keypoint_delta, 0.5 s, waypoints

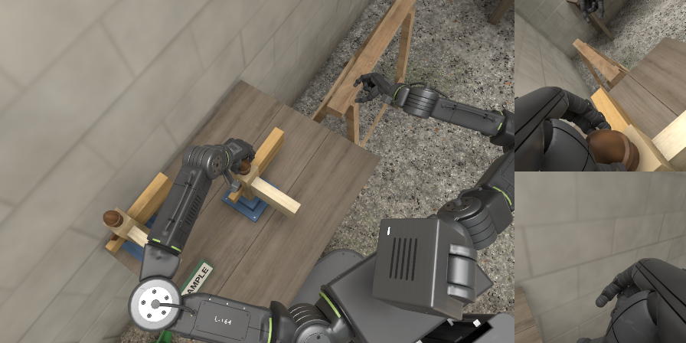R 246 911 599, -64 77 9, -2 -14 99, 23, tips 12 15 104, 13 64 105, 6 37 62, -8 33 55, -18 33 50. L -88 875 362, -1 100 -1, -62 -1 -79, 31, tips 15 -17 104, 21 -61 106, 5 -61 106, -8 -34 49, -18 -33 45. Base. Camera 1147, -5 93 36, 100 6 0

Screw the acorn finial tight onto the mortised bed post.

R499500500500501496500499504t500500500m500500500l500500500 L496502499502500527506498476t496481495i498515496m500514496r500499498l500498498 B500500500
